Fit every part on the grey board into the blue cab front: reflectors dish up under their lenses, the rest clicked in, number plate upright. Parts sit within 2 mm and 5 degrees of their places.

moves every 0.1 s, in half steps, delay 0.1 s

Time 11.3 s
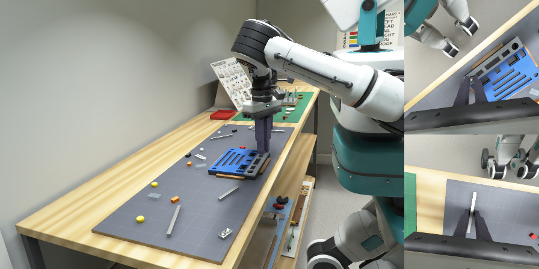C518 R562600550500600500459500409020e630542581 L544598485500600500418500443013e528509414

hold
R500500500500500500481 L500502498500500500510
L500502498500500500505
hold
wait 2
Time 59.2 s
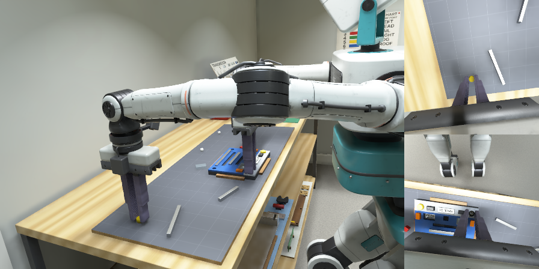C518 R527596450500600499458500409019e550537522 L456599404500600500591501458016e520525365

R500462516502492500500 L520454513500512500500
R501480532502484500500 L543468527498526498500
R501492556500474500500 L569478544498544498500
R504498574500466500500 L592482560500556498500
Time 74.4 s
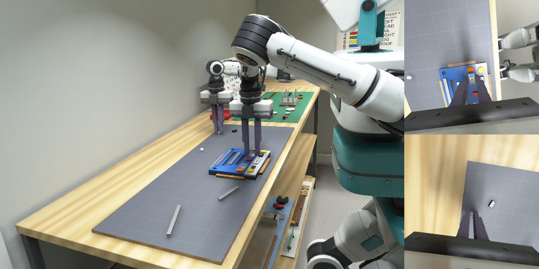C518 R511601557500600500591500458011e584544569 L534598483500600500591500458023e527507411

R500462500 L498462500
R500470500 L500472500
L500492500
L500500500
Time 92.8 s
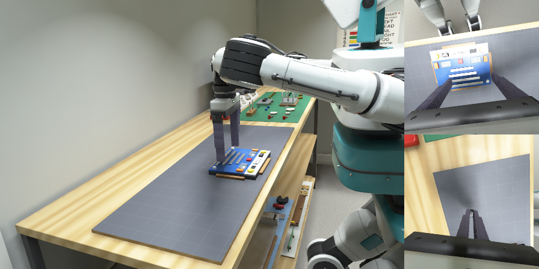C518 R528590546500600501573501432011e596539575 L514590467500600500458500409119e519516395

R503496374498488500500e447492473 L490498414
R503500374498488500500e439490466 L490490414
R503500374498488498500e433496458 L490480412
R503500374498486498500e431494450 L490474412
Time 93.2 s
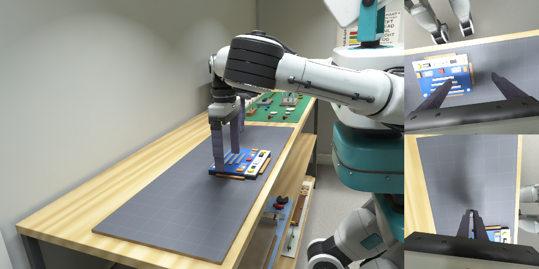C518 R528589518500600501579501439011e584537569 L512588448500600501458500409119e520515376

R503502374498486500500 L490474414
R501498376498488500500 L492472414
R501498376498488500500 L492472414
R501504374498488500500 L490474414e534502429
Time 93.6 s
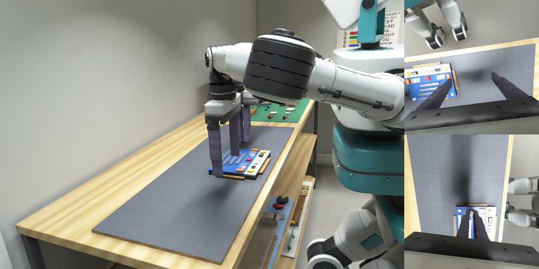C518 R529589490500600501585500447011e568536556 L510582429500600501458500409119e525516357

R503508376498488502500 L490474416e536502435
R503512390498488502500 L492476424e535508443
R502516406498490500500 L494480434e531508455
R500516432498492500500 L495486454
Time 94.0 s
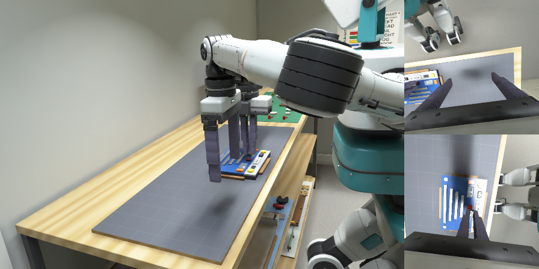C518 R530591465500600500589500455011e556535537 L508577412500600501458500409119e533517342

R501516460 L497492472
R500510482 L498496488
hold
L500500500
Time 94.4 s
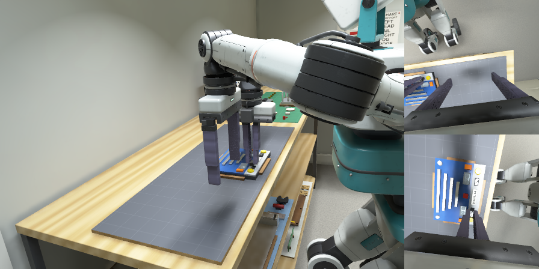C518 R530594457500600500590500457011e552537528 L507575406500600500458500409119e537518338

R500500502
R500502502
R502508502500498500500
R506514504
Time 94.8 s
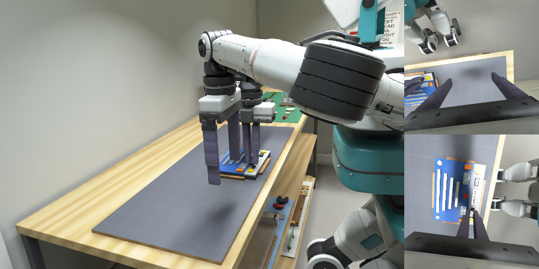C518 R530594457500600500591500458011e552537528 L507575406500600500458500409119e537518338

R504516502
R500514500
R500514500
R500516500
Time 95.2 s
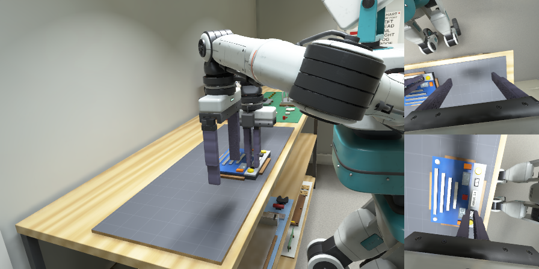C518 R531597457500600500591500458011e552539529 L507575406500600500458500409119e537518338

R500522500
R500526502
R500514500
R500504500
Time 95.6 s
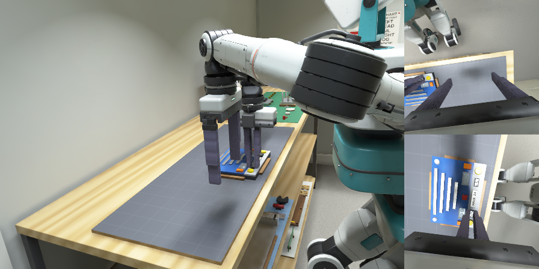C518 R531597457499600500591500458011e552539529 L508575406500600500458500409119e537518338

R500502500
hold
hold
hold
R500502500500500500510
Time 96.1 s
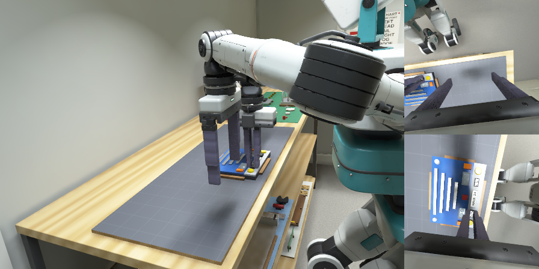C518 R531597457500600500591500458011e552539529 L507575406500600500458500409119e537518338

R500502500500500500505
hold
hold
R500496502
R500478500
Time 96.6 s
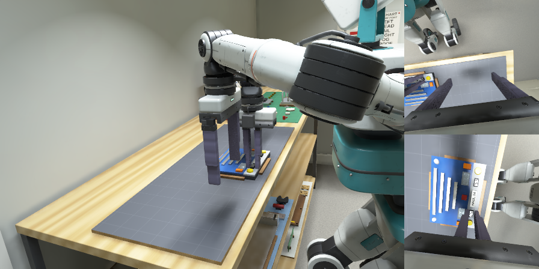C518 R531598457500600500591500458016e552539529 L507575406500600500458500409119e537518338

R500462500
R500472500
hold
hold
